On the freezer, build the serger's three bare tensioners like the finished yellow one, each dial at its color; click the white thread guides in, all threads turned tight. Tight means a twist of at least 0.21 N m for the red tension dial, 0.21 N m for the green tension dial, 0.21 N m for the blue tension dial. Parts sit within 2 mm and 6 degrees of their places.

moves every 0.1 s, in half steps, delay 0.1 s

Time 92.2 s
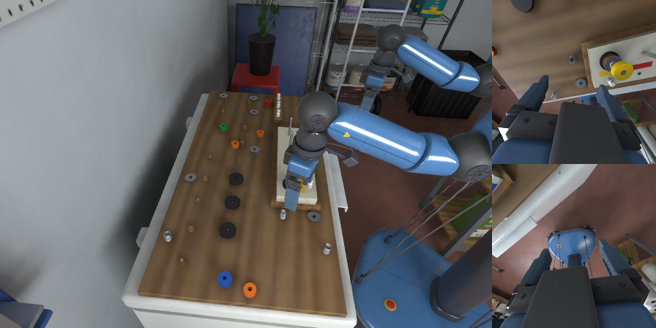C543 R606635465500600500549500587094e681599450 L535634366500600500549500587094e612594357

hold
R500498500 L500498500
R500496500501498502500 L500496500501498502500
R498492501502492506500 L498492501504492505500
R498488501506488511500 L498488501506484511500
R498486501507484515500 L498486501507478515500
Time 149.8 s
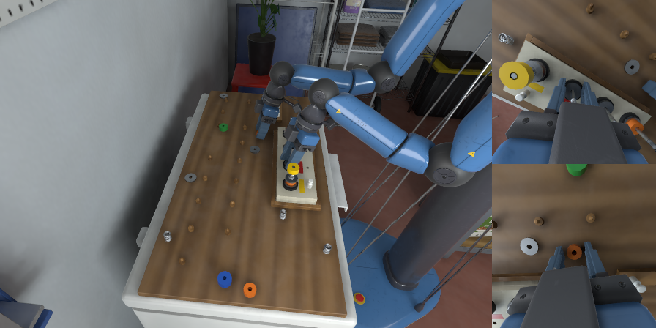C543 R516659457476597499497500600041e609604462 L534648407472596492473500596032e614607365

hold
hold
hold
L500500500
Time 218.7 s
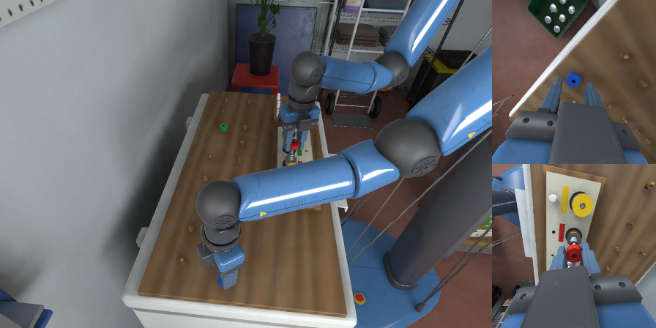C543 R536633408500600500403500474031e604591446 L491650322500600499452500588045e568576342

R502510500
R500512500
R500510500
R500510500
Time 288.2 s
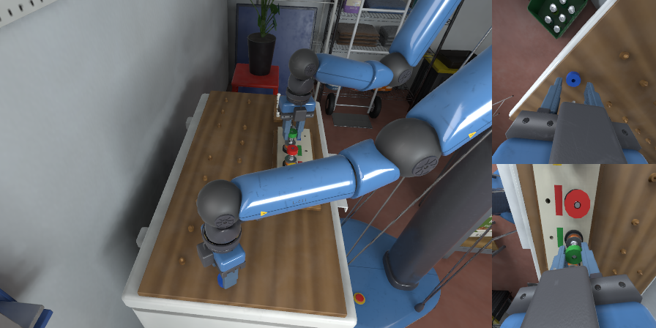C543 R538639428500600500400500496029e612595455 L492650323500600499452500588045e568576342

R498500498500602498500
R498500498500602498500
R498500498500604500500
R498500498498604500500
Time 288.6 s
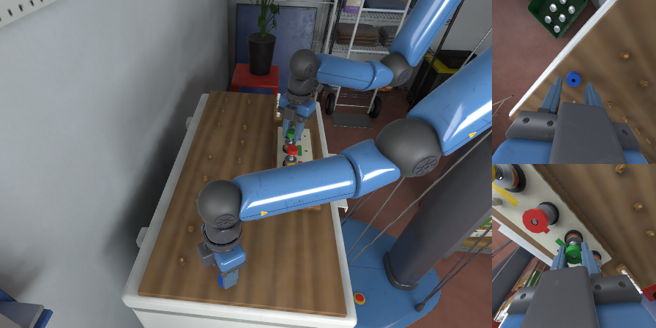C543 R538639428500600500426500568029e612595455 L492650323500600499452500588045e568576342

R498500500498604500490
R498500500498604500500
R498500500500604500500
R498500500500604500500
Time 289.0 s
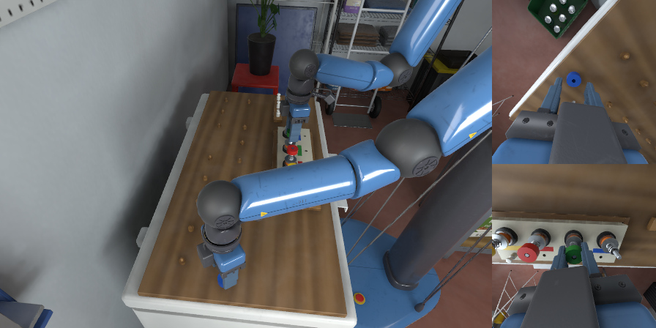C543 R539639428500600500496500600029e612595455 L492650322500600499452500588045e568576342

R498500500498604500500
R498500500500604500500
R498500500500604500500
R498500500500602500500
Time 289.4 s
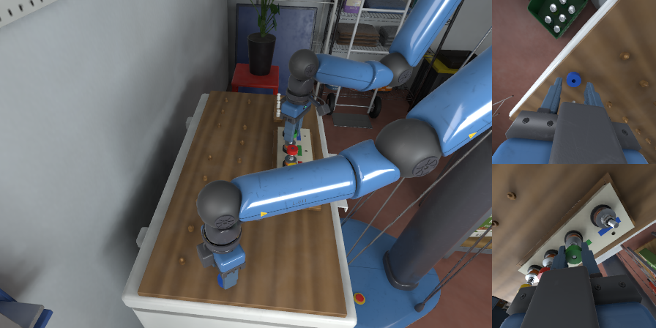C543 R538639427500600500568500574029e612595455 L492650322500600499452500588045e568576342

R498500502500604500500
R498500502500604500500
R498500502500604500500
R498500502500604500500
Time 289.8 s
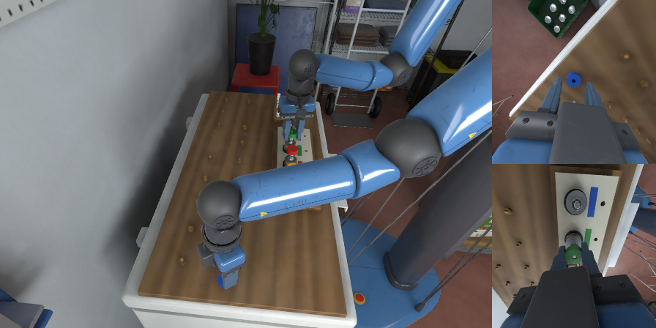C543 R538639427500600500600500504029e612595455 L492650322500600499452500588045e568576342

R498500502500604500500
R500500502500604500500
R500500502500596500512
R500500502500560500500
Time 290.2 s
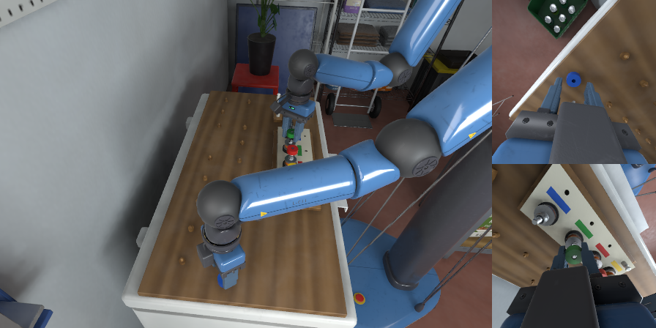C543 R538639427500600500574500433029e612595455 L492650322500600499452500588045e568576342

hold
R500500500500504500500
R500500500500494500500
R500500500500456500500
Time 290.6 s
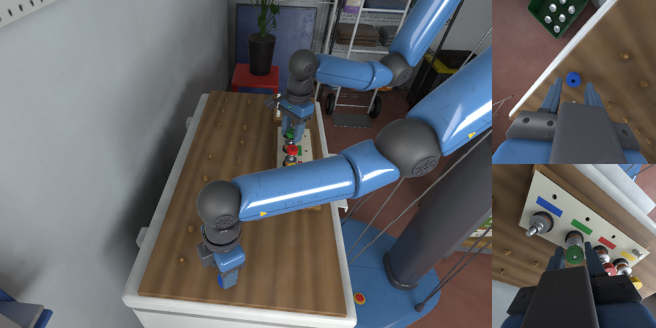C543 R538639428500600500562500422041e612595455 L491650323500600499452500588045e568576342

R500500500500416500500
R502500500500400500500
R502498500500396500500
R500498500500396500500
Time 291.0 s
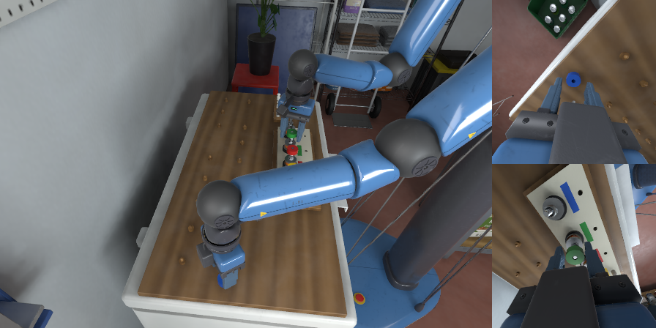C543 R538639428500600500596500470041e612595455 L491650322500600499452500588045e568576342

R500500500500396500500
R500500500500398500500
R502500500500398500500
R500500500500396500500
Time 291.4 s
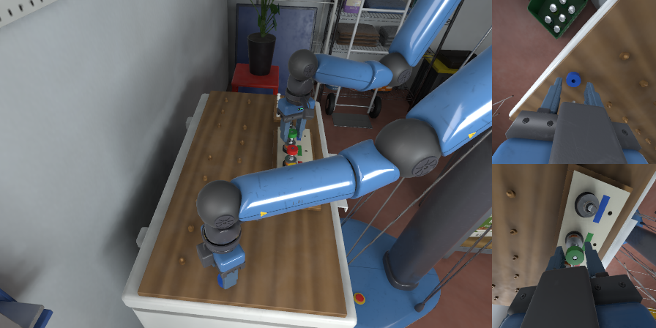C543 R538639428500600500589500546041e612595455 L492650322500600499452500588045e568576342

R500500500500396500500
R500498500500396500500
R502498500500396500500
R502500500500396500500
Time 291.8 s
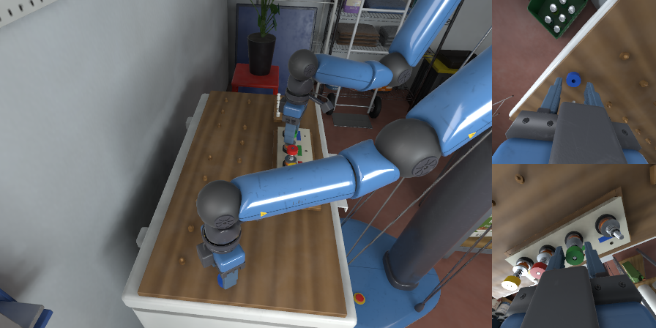C543 R538639428500600500529500596041e612595455 L492650322500600499452500588045e568576342

R500500500500396500500
R500500500500398500500
R500500500500398500500
R500500500500396500500
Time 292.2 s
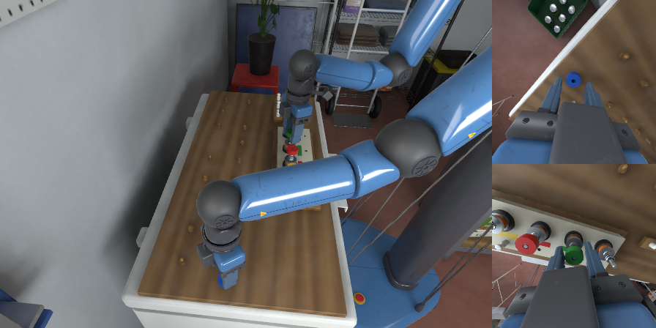C543 R538639428500600500445500584041e612595455 L492650322500600499452500588045e568576342

R500498500500396500500
R500498500500396500500
R500500500500396500500
R500500500500398500500
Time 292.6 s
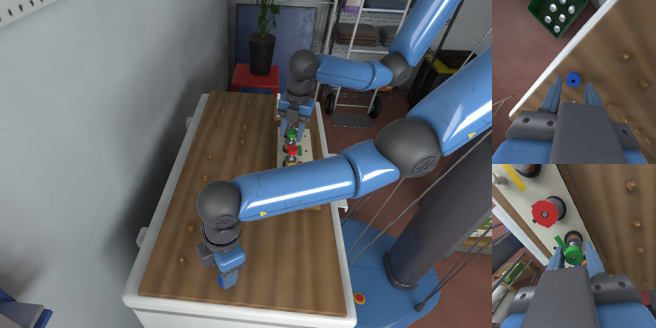C543 R538639428500600500404500529041e612595455 L492650322500600499452500588045e568576342

R500500500500398500500
R502500500500396500500
R502498500500396500500
R500498500500396500500
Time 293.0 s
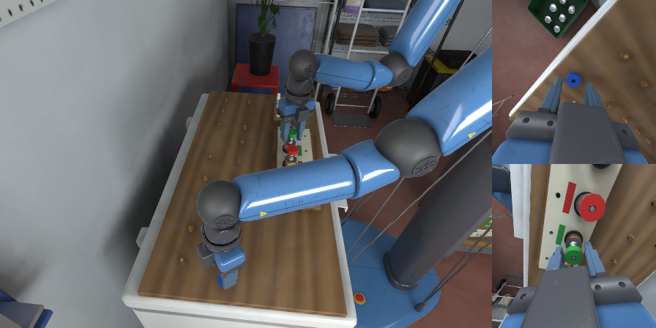C543 R538639428500600500412500453041e612595455 L491650322500600499452500588045e568576342

R500500500500396500500
R500500500500398500500
R502500500500404500500
R500500500500440500500
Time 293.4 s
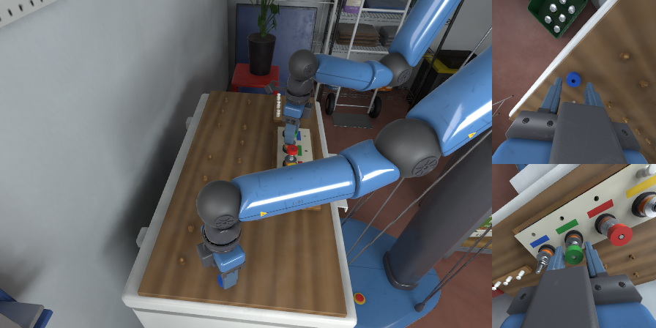C543 R538639428500600500470500405041e612595455 L492650322500600499452500588045e568576342

hold
R500498500
R502498500500500500480
hold
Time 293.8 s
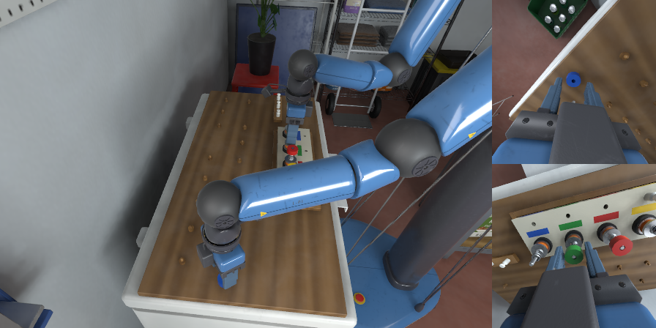C543 R538639428500600500487500401041e612595455 L492650322500600499452500588045e568576342

hold
R500500500
hold
hold
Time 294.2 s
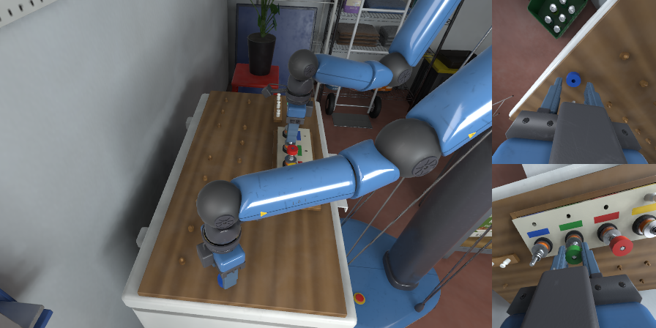C543 R538639428500600500487501401029e612595455 L492650322500600499452500588045e568576342

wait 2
R500500500498546500500
R500500500500592502500
R500500500500606500500
R500500500500606500500
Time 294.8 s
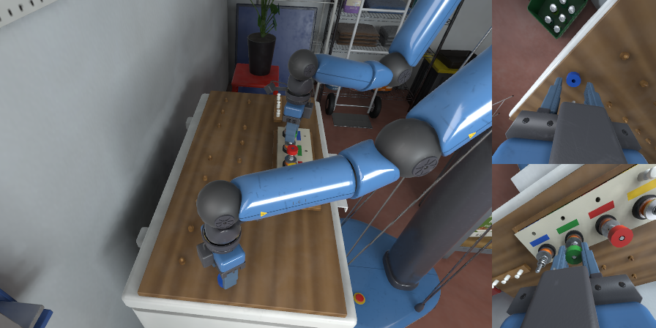C543 R538639428500600500455500411029e612595455 L492650322500600499452500588045e568576342

R500500500500608500500
R500500500500608500500
R500500500500608500500
R498500500500608500500
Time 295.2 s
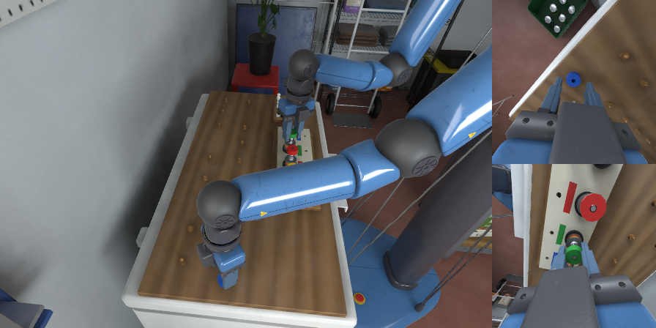C543 R538639428500600500404500471029e612595455 L492650322500600499452500588045e568576342

R498500500500608500500
R498500500500608500500
R498500500500608500500
R498500500500608500500
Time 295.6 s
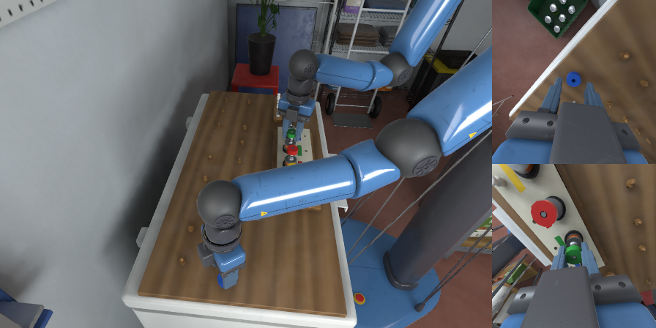C543 R538639428500600500419500559029e612595455 L492650322500600499452500588045e568576342

R498500500500608500500
R498500500500608500500
R498500500500608500500
R498500500500608500500
